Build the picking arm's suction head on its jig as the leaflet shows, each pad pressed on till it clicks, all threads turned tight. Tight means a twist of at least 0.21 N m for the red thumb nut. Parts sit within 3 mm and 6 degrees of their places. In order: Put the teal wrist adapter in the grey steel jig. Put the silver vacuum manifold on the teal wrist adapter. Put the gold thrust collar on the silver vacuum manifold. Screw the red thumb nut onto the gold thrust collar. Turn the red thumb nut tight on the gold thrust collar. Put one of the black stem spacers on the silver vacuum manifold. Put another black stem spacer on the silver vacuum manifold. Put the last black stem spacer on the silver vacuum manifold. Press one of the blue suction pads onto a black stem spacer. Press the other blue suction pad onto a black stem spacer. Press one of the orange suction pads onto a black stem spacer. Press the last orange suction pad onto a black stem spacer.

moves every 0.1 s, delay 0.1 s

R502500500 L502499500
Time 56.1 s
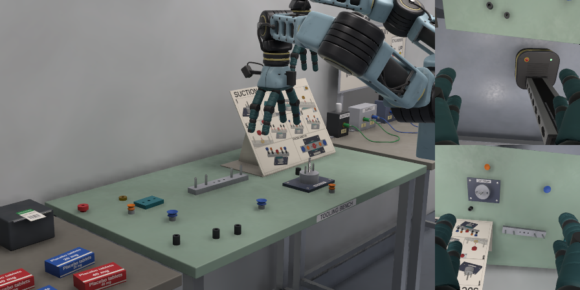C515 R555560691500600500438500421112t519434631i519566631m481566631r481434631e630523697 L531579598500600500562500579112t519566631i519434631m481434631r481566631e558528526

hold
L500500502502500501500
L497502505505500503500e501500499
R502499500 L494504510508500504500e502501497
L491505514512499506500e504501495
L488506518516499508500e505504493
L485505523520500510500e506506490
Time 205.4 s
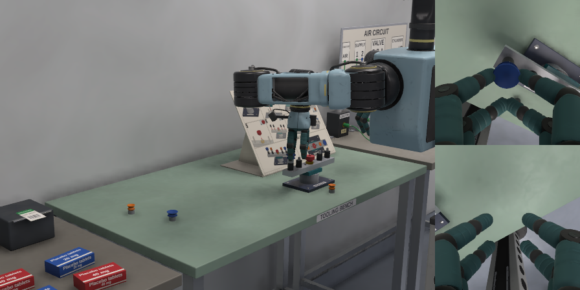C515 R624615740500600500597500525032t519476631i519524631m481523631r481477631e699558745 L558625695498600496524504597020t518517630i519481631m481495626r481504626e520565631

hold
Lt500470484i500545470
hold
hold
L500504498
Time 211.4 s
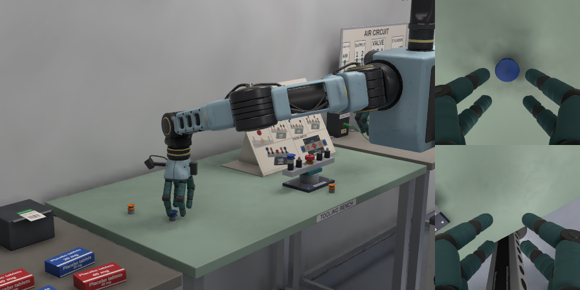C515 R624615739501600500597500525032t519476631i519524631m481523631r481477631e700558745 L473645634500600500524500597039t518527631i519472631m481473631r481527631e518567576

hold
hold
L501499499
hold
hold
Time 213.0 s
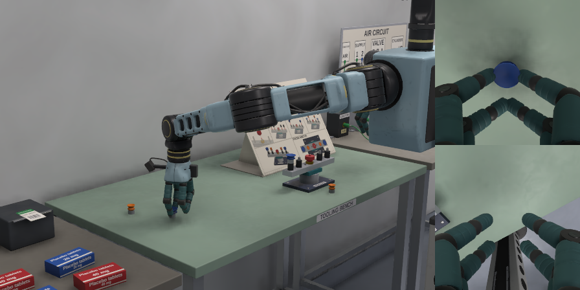C515 R623615739501600500597499525032t519476631i519524631m481523631r481477631e700558745 L474643635500600500524500597021t518518629i519481631m481495625r481505625e518566575

L539476525500499499500
L549474533
L556474537500499499500
L560474540e494495515
L562474541500499499500e492494522
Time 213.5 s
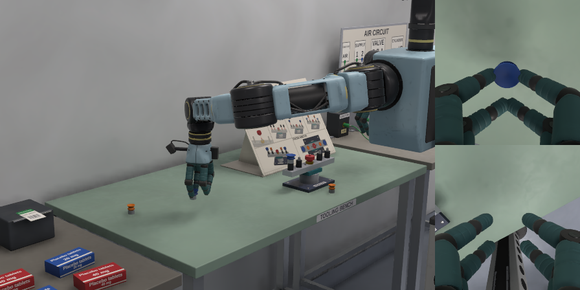C515 R624615739501600500597499525032t519476631i519524631m481523631r481477631e700558745 L491633647500600501523500597021t518518629i519481631m481495625r481505625e517564577

L563475542500498499500e491495527
L563476542e490494535
L564476542e491496540
L564477542500499499500e492496546
L564478542e494495550
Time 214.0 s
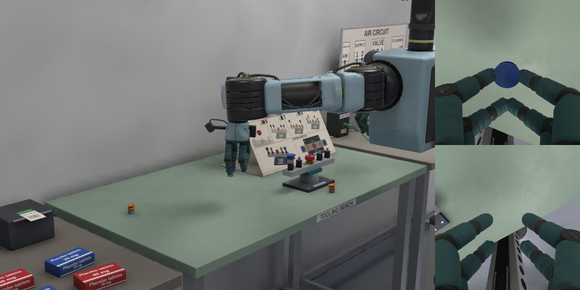C515 R624615740501600500597499525032t519476631i519524631m481523631r481477631e700558745 L517623665500600500521500598020t518518629i519481631m481495625r481505625e513562591

L564479542500499499500
L564479542500499499500
L564480542500498499500
L564482542
L564483542
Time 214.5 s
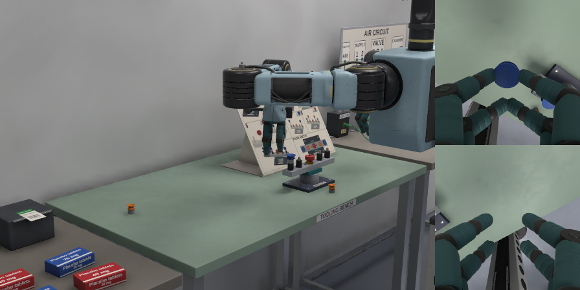C515 R624615740501600500597499525032t519476631i519524631m481523631r481477631e700558745 L544614684500600500519500598020t518518629i519481631m481495625r481505625e514560616

L564484542501499499500
L564486542501499500500
L564488542501498500500
L565492542
L561499540
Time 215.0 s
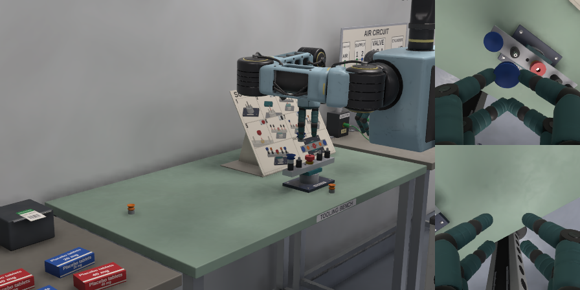C515 R624616740501600500597499525032t519476631i519524631m481523631r481477631e700558745 L570608702500600499517501599020t518518629i519481631m481495625r481505625e527557644

L555507535501499499500
L542515527
L527520517
L513518508
L504511502502500500500
